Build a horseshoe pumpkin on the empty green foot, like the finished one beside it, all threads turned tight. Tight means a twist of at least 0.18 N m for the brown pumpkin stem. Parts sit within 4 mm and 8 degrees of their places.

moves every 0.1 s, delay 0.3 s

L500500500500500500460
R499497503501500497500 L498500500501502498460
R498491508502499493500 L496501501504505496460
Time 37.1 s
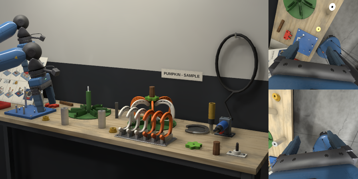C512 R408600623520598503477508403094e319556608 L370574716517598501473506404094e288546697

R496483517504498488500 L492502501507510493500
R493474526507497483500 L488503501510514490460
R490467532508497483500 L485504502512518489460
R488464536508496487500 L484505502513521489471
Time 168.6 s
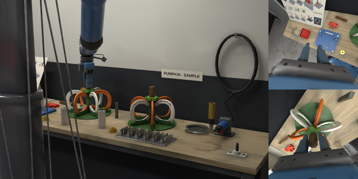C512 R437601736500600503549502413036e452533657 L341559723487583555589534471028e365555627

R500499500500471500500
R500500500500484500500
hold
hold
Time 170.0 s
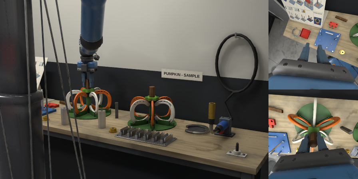C512 R436601736500600503595501470027e452533657 L341559723487583555589534471028e365555627

R500500500500546501500
R501500500500550502500
R501500500501551502500
R501500500501552502500
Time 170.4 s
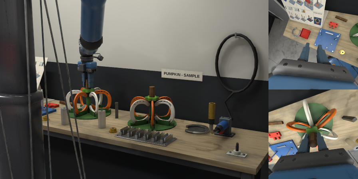C512 R436601736501600502575501434027e452532657 L341559723487583555589534471028e365555627

R501500500501551502500
R501500500501551501500
R501500500500551501500
R501500500500551501500
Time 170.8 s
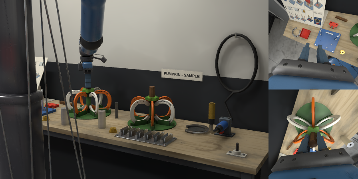C512 R436601736500600502506502400027e452532657 L341559723487583555589534471028e365555627

R501500499501551501500
R501500499501551501500
R501500499500551502500
R500500499500551502500
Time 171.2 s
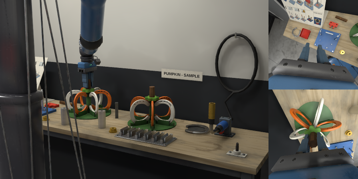C512 R436601736500600502442502419027e452532657 L341559723487583555589534471028e365555627

R500500499500552501500
R500500499500552501500
R500500499500551502500
R500500499500550502500
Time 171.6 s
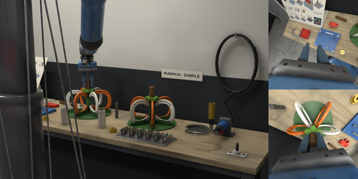C512 R437601736500600503400501494027e452533657 L341559723487583555589534471028e365555627

R500500499500551502500
R500500499501551502500
R500500499501551502500
R500500499501551502500
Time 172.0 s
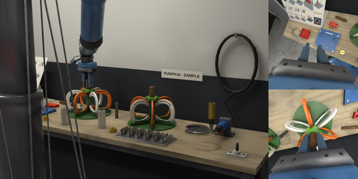C512 R437601736501600502419499558027e451532657 L341559723487583555589534471028e365555627

R500500499501551502500
R500500500501551502500
R500500500501552502500
R500500500501552501500
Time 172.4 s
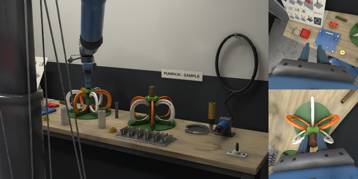C512 R437601736501600502484498599027e452532657 L341559723487583555589534471028e365555627

R500500500500549501500
R500500500500540501500
R500500500500529501500
R500500500500515501500
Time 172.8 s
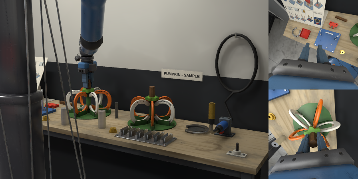C512 R437601736500600502566498575027e452532657 L341559723487583555589534471028e365555627

R500500500500505500500
hold
hold
R500499500500500500510
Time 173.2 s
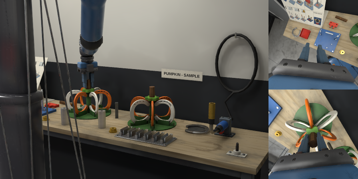C512 R437601736500600502588499547027e452532657 L341559723487583555589534471028e365555627

R500499500500500500509
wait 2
R500500500500498500500
R500500500500489500500
R500500500500478499500
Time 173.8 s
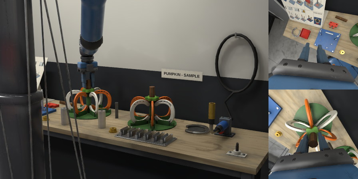C512 R437601736500600502588499547034e452532657 L341559723487583555589534471028e365555627

R500500500500464499500
R500500500500454499500
R500499499500450499500
R500499499500449499500
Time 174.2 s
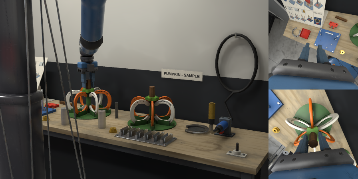C512 R437601736500600502579498561036e452532657 L341559723487583555589534471028e365555627

R500500500500449499500
R500500500500449499500
R500500500500449499500
R500500500500449499500
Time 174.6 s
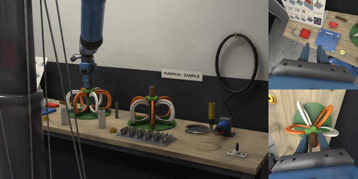C512 R437601736500600502517498599036e452532657 L341559723487583555589534471028e365555627

R500500499500449499500
R500500499500449498500
R500500500500449498500
R500499500500449499500
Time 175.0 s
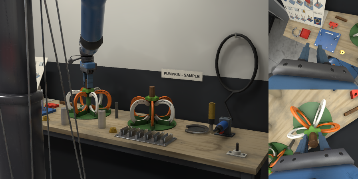C512 R437601736500600502442498582036e452532657 L341559723487583555589534471028e365555627

R500499500500449499500
R500500500500449499500
R500500500500449498500
R500500500500449498500
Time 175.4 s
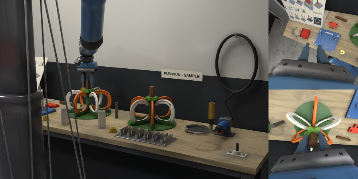C512 R437601736500600503401500517036e452533657 L341559723487583555589534471028e365555627

R500500499500449499500
R500499499500449499500
R500500500500449498500
R500500500500449498500
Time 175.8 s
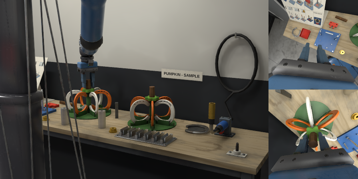C512 R437601736500600503418502442036e452532657 L341559723487583555589534471028e365555627

R500500500500449499500
R500500500500451499500
R500499500500460499500
R500499500500471499500
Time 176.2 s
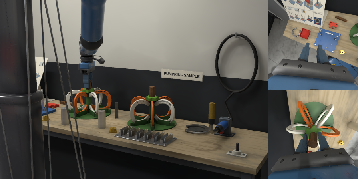C512 R437601736500600503474503404036e452533657 L341559723487583555589534471028e365555627

R500500500500484499500
hold
hold
R500499499500500500464
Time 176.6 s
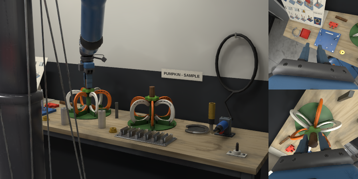C512 R437601736500600503543502410036e452532657 L341559723487583555589534471028e365555627

hold
R500500500
hold
R500500500500502500500
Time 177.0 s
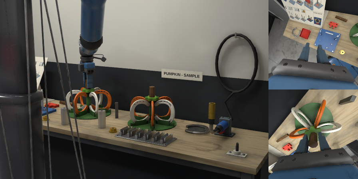C512 R437601736500600502547502412036e452532657 L341559723487583555589534471028e365555627

R500500500500512501500
R500500500500524501500
R501500500500537501500
R500500500501548501500
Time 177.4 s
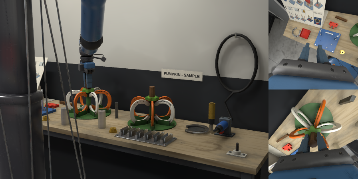C512 R436601736500600502546502411027e451532657 L341559723487583555589534471028e365555627

R500500500501552502500
R500500500501553502500
R500500500501553502500
R500500500501553502500
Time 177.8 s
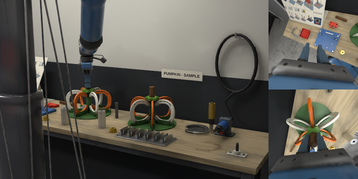C512 R436601736501600502505502400027e451532657 L341559723487583555589534471028e365555627

R500500499501554501500
R501500499500554501500
R500500499500553502500
R500500499501553502500
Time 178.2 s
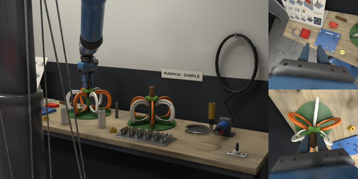C512 R436601736500600502424501435027e452532657 L341559723487583555589534471028e365555627

R500500499501553502500
R500500499500553502500
R500500499500553502500
R500500499501553503500
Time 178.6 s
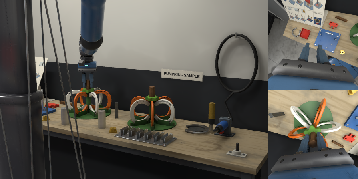C512 R437601736501600503401501512027e451532657 L341559723487583555589534471028e365555627

R500500499501553503500
R500500499501552502500
R500500500501543502500
R501500500501531502500
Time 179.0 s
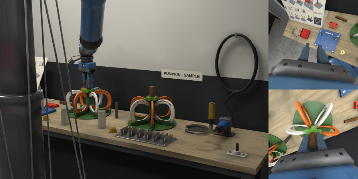C512 R437601736501600502440499580027e451532657 L341559723487583555589534471028e365555627

R502500500501517501500
hold
R501500500501502500500
hold
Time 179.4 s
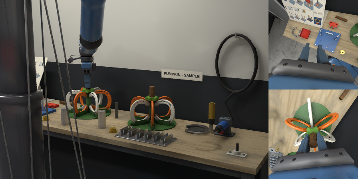C512 R436601736500600502499498600028e451532657 L341559723487583555589534471028e365555627

hold
R501500500501501500513
hold
hold
hold
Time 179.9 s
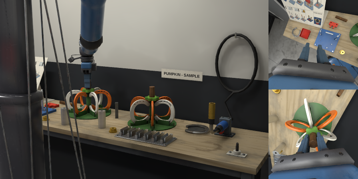C512 R436601736500600502504498600027e452532657 L341559723487583555589534471028e365555627

hold
hold
hold
R500492500500500500539
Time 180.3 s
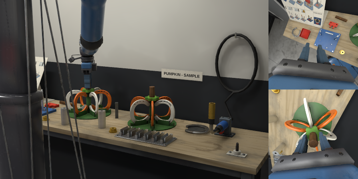C512 R437601736500600502505498600041e452532657 L341559723487583555589534471028e365555627

R500484499
R500478499
R500477500501499500500
R500484501505495500500
R500492501510491499500
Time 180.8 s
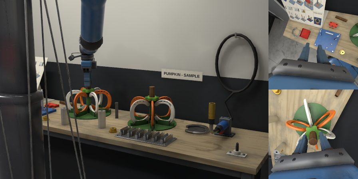C512 R437598736500600503505497600049e452533656 L341559723487583555589534471028e365555627

R501494499515487498500
R502493497517484498500
R502492492517481498500
R503492487517480497500
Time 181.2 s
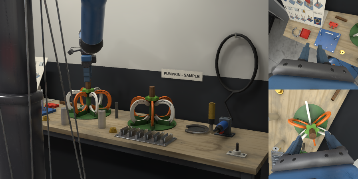C512 R437591736500599511498489599080e452537652 L341559723487583555589534471028e365555627

R504492483515479495500
R504491481513479494500
R504491478510478493500
R505491475507477491500
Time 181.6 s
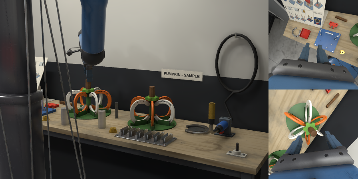C512 R438587733497593536470465589080e455547635 L341559723487583555589534471028e365555627

R505491473505477490500
R505492472503477489500
R505493473501477488500
R505493475499479488500
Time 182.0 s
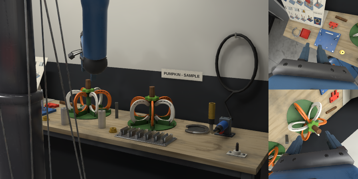C512 R440583723492587549439457566080e459553619 L341559723487583555589534471028e365555627

R504495479499483490500
R503496484499487493500
R502497489498491495500
R501498494499495497500
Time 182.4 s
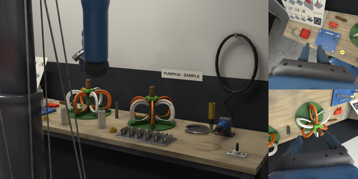C512 R442580711491587548414469540080e461555609 L341559723487583555589534471028e365555627

R500499497500498498500
R500500498499499499500
R500500499499499500500
hold
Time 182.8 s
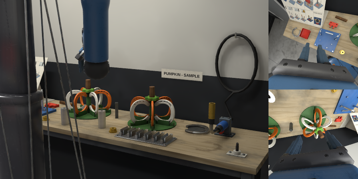C512 R443578706491589545406477526080e462555606 L341559723487583555589534471028e365555627

hold
hold
hold
hold
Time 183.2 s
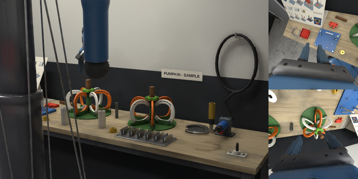C512 R443578705491589545406478525080e462555606 L341559723487583555589534471028e365555627

hold
hold
hold
hold
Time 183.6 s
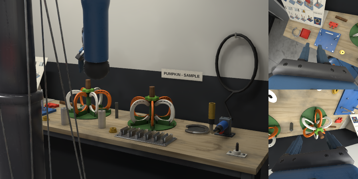C512 R443578705491589545406478525080e462555606 L341559723487583555589534471028e365555627

hold
hold
hold
hold
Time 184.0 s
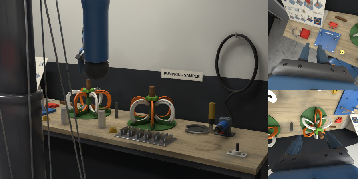C512 R443578705491589545406478525080e462555606 L341559723487583555589534471028e365555627

done
